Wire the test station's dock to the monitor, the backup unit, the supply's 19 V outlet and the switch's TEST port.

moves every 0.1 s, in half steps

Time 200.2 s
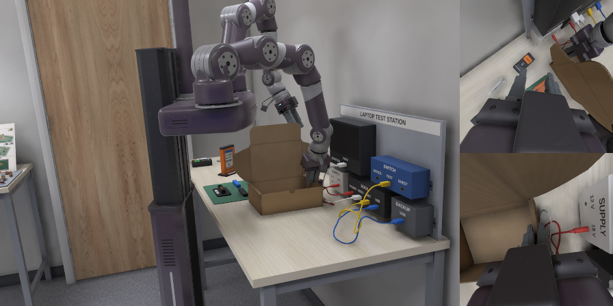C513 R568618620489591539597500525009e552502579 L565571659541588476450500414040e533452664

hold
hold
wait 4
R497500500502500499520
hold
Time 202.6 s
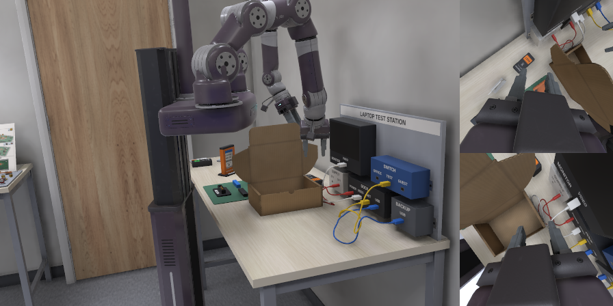C513 R568585602506590543599500487049e548466566 L565571659540588476449499414040e533452664

R515484434503554500504
R515484434502554499500
R515484436502554499500
R514484439502552499500
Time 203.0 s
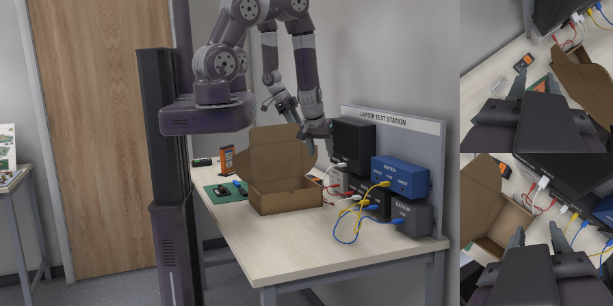C513 R573581587524589538584501445053e545463558 L565571659540588476450499414040e533452664

R515486444500548497505
R514486449500540497500
R512488456499536498500
R509490463500530500500
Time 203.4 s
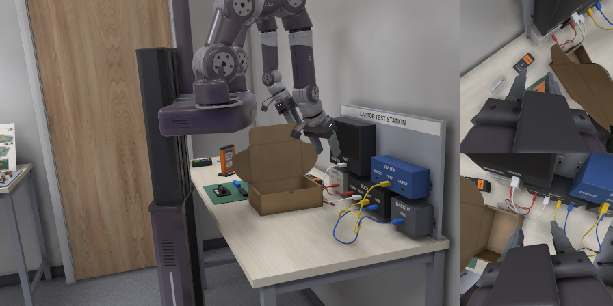C513 R576579578535589531566500425058e542460554 L565571659540588476450500414040e533452664

R506492468502524499500
R504492475500520497500 L499498498
R501494482499514498503
hold
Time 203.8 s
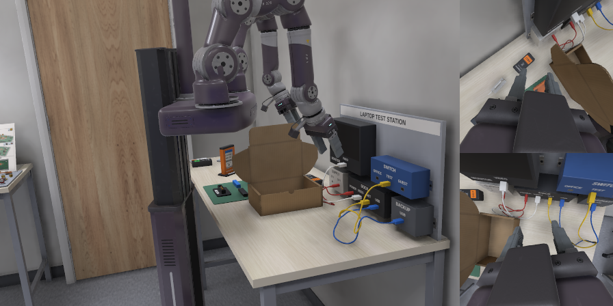C513 R577577572540588525554500416061e541459552 L565571659540588476450500414040e533452664

hold
hold
hold
hold
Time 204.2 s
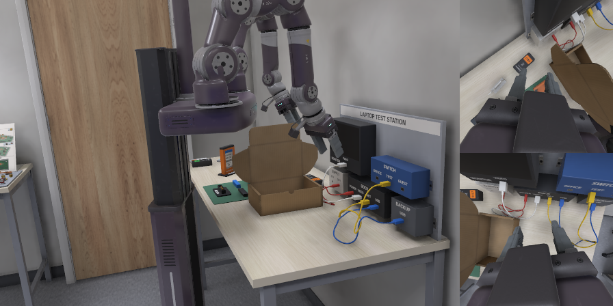C513 R577577573540588525554500416061e541459552 L565571659540588476450500414040e533452664

hold
hold
hold
hold
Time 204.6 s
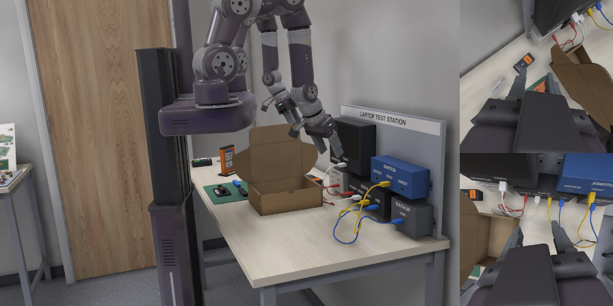C513 R577577572540588525554500416061e541459552 L565571659540588476450500414040e533452664

done
